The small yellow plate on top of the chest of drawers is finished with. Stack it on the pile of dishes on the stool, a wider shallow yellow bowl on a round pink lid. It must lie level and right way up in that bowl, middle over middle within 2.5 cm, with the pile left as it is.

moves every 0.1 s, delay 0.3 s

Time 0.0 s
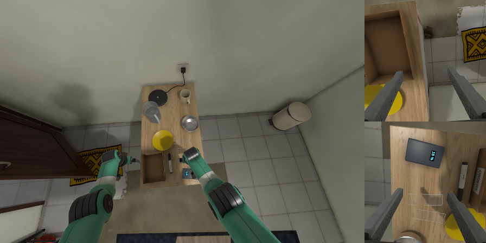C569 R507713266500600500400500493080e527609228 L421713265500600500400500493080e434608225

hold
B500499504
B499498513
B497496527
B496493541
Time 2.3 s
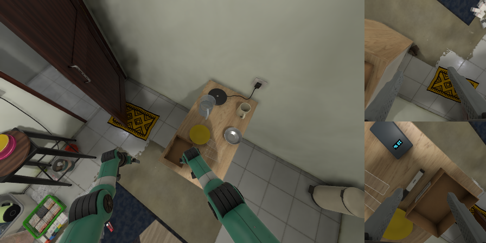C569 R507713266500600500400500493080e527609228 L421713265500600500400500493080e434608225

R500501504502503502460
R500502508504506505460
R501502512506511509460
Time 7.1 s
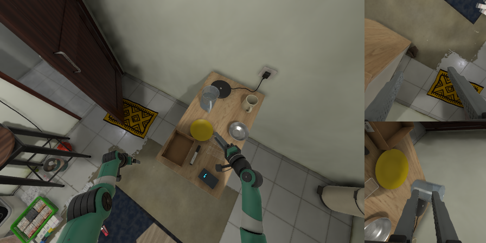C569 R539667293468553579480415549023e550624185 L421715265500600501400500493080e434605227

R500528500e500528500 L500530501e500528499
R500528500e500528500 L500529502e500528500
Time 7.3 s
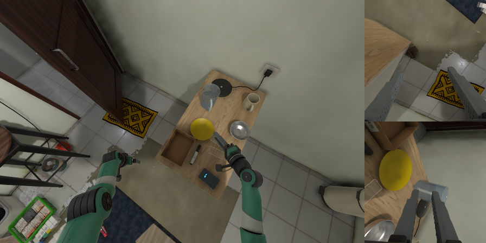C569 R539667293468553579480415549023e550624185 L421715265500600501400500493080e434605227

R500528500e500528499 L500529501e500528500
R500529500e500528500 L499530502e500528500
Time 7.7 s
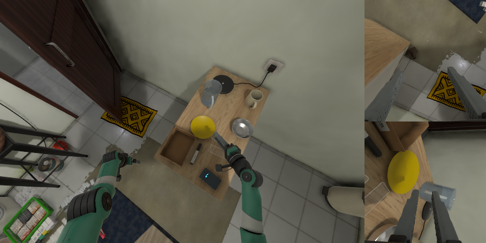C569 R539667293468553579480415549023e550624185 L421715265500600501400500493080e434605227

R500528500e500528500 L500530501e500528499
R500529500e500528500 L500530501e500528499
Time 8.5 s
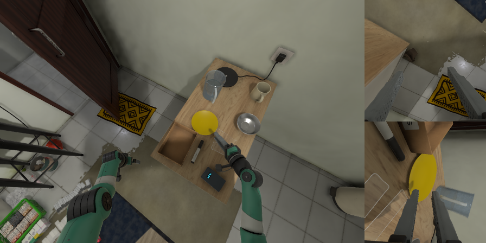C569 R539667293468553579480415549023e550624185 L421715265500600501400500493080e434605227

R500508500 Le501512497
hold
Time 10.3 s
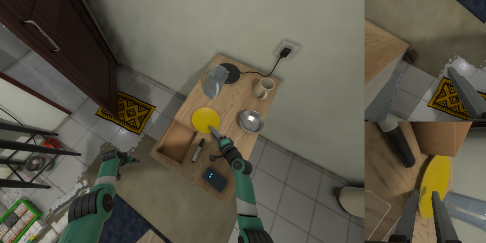C569 R535673304469553579481415549023e550625196 L421713265500600500400500493080e434607226

hold
hold
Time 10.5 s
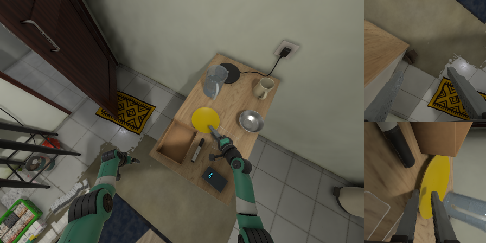C569 R535674305469553579480415549013e550625197 L421713265500600500400500493080e434607226

hold
hold
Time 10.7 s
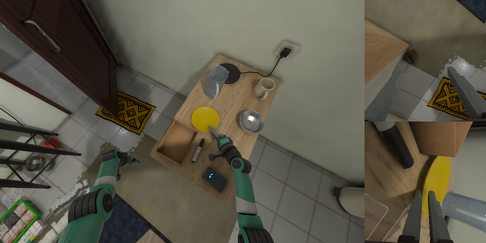C569 R535674305469553579481415549010e551625197 L420713265500600500400500493080e434607226

R500495500502500501500
R500488500506500502500
R500480501509500504500
R500475501511500505500
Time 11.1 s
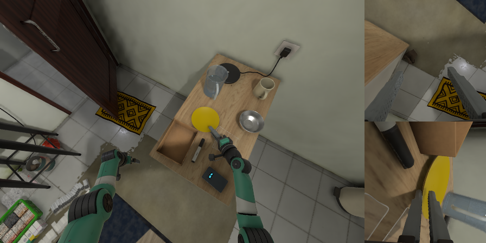C569 R535674305469553579481415549010e550625197 L421713265500600500400500493080e434607226

R500467500511500505500
R501459497511501504500
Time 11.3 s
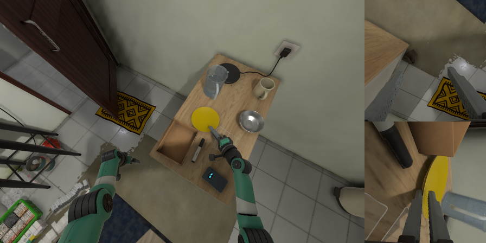C569 R535672305468551580481414547010e551625197 L421713265500600500400500493080e434607226

R504456486507502503500
R508458474504504501500
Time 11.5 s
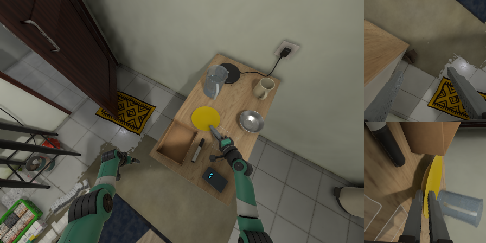C569 R535668305467545583484411542009e550625195 L421713265500600500400500493080e434607226

R511470467502504500500
R510484468501504500500
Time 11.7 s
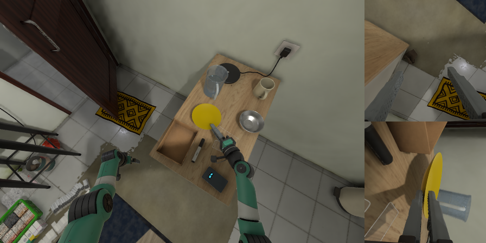C569 R535662305466539586486408536009e550625192 L421713265500600500400500493080e434607226

R507494479
hold
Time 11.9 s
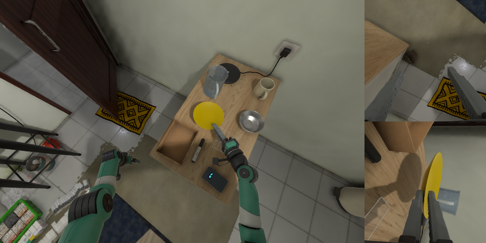C569 R536654301467536588488407534009e550626187 L421713265500600500400500493080e434607226

R501500498500501500500
hold
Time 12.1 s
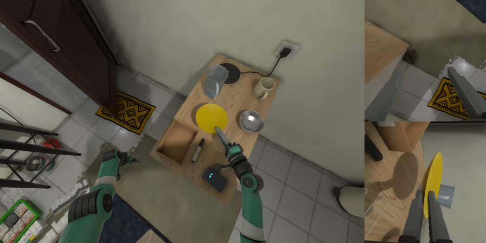C569 R538650295470535589488406533009e549625180 L421713265500600500400500493080e434607226

hold
hold
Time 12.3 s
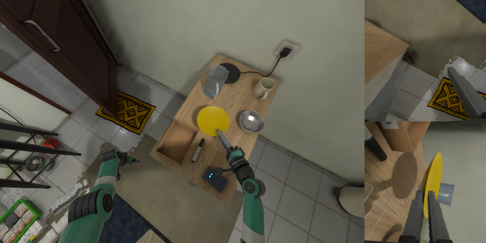C569 R539650293471535589489406533009e548625177 L421713265500600500400500493080e434607226

hold
B503503504
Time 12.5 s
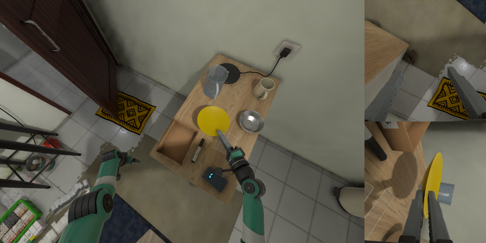C569 R539650293471535589489406533009e548625177 L421713265500600500400500493080e434607226

B508509512
B515517522
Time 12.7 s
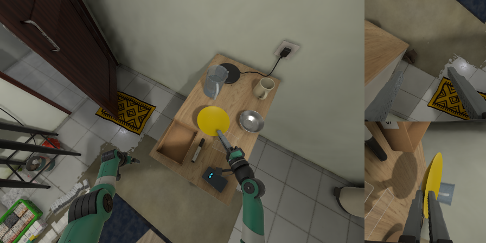C569 R539650292471535589489406534009e548625177 L421713265500600500400500493080e434607226

B520524531
B525530539
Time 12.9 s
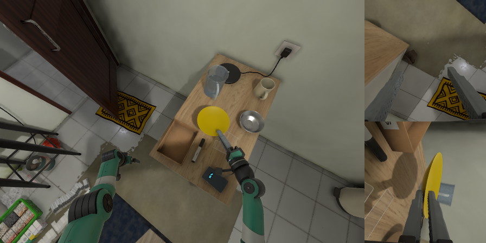C569 R539650292471535589489406534009e549625177 L421714265500600500400500493080e434607226

B530536547
B535542554
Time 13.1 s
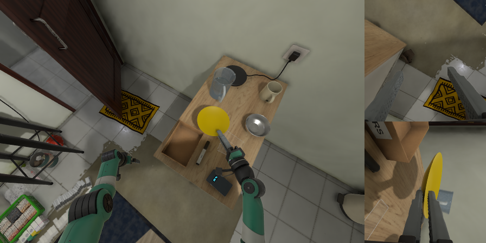C569 R539650292471535589489406534009e549625176 L421714265500600500400500493080e436607225

B538547560
B540550565
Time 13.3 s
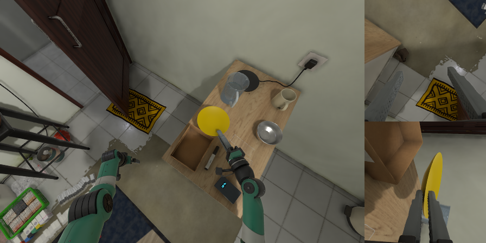C569 R539650292471535589489406534009e550625175 L421714265500600500400500493080e437607225

B542553569
B544556572
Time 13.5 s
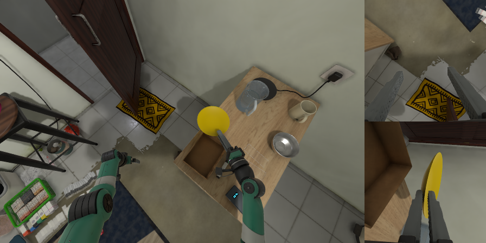C569 R539650293471535589489406534009e551625174 L421714265500600500400500493080e437608225

B546558573
B546558574
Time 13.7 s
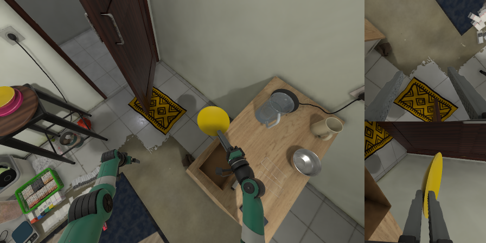C569 R539650293471535589489406534009e551625174 L421713265500600500400500493080e438607225

B545557573
R500500499 B543555571
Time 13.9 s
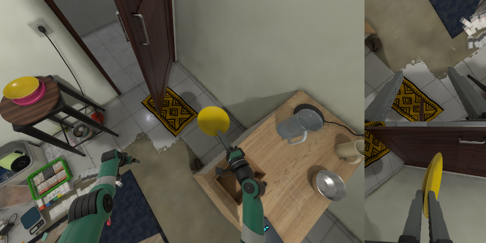C569 R539650293471535589489406534009e551625173 L421713265500600500400500493080e438608225

B542552568
B539549563
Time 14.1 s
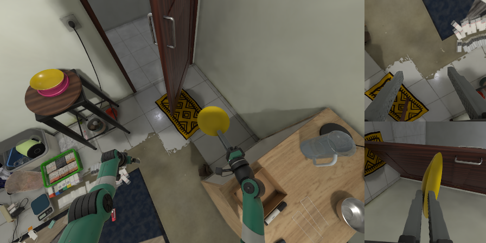C569 R539650293471535589489406533009e551625173 L420713265500600500400500493080e438608225

B536545558
B533540552
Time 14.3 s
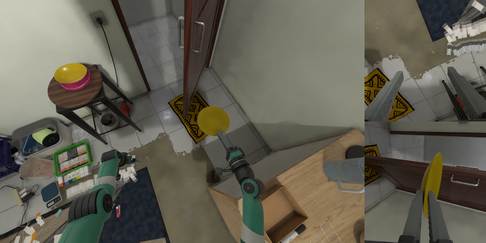C569 R539650293471535589489406534009e551625174 L420713265500600500400500493080e438607225

B529534545
B524528536
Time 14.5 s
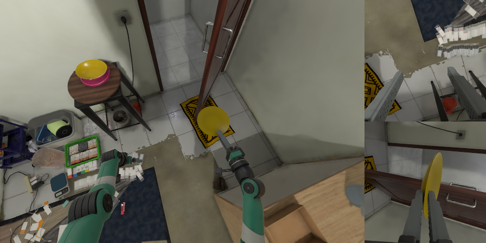C569 R539650293471535589489406533009e551625174 L420713265500600500400500493080e437608225

B518521528
B512514519
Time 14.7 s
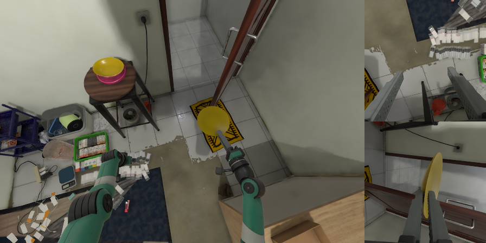C569 R539650293471535589489406534009e550625175 L420713265500600500400500493080e437607225

B506507510
B504501505
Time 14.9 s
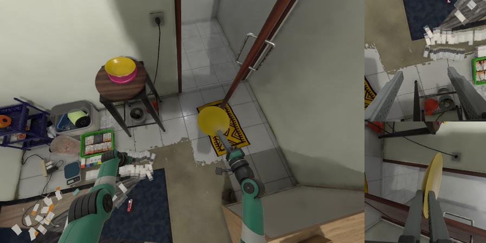C569 R539650293471535589489406534009e550625176 L420713265500600500400500493080e436608225

B508496509
B516492518
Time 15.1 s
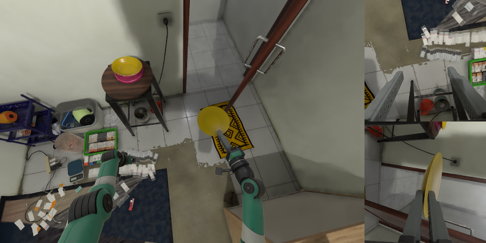C569 R539650293471535589489406534009e549625177 L420713265500600500400500493080e435607225

B525489528
B533486537
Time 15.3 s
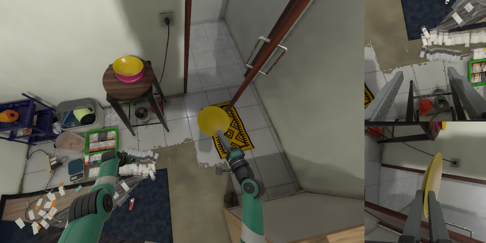C569 R539650292471535589489406534009e548625177 L420713265500600500400500493080e434607226

B541483545
B548480553
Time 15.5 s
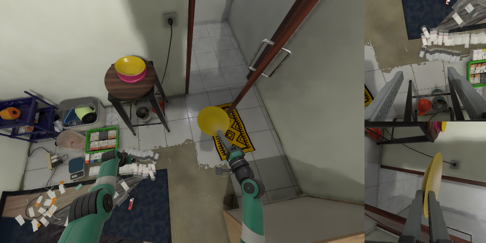C569 R539650292471535589489406534009e548625176 L420713265500600500400500493080e434607225

B553478560
B558476565
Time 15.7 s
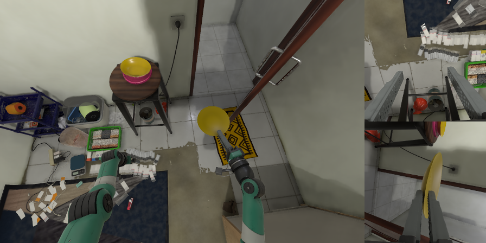C569 R539650292471535589489406534009e547625174 L420713265500600500400500493080e434607225

B562475569
B565474572
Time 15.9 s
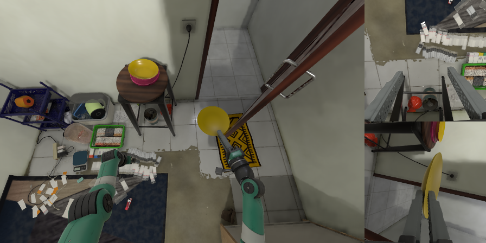C569 R539650293471535589489406534009e547625173 L421713265500600500400500493080e434607224

B567473575
B568473576
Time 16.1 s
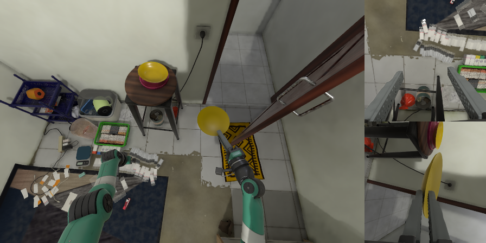C569 R539650292471535589489406534009e547625173 L420713265500600500400500493080e434607224

B568473576
B567474574
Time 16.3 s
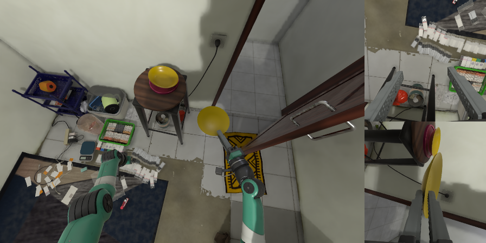C569 R539650293471535589489406534009e547625172 L421713265500600500400500493080e434608224

B564474571
B560475567
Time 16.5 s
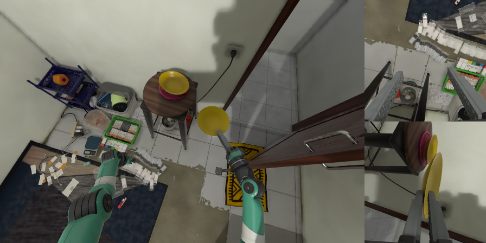C569 R539650293471535589489406534009e547625172 L421714265500600500400500493080e434607224

B555477562
B550480556
